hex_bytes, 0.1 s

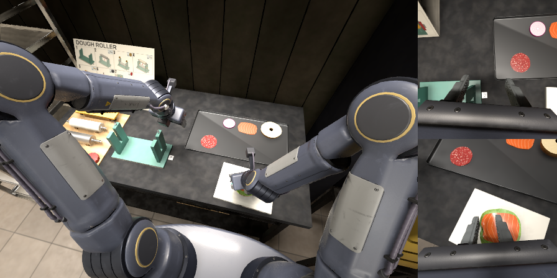R 116 666 321, -10 84 53, 98 0 19, 30. L -131 569 502, 7 91 40, 94 8 -34, 69. Base. Camera 748, 0 81 59, 100 0 0

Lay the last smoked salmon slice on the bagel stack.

8D786D8787E181A825C10800800800800800800601800800800
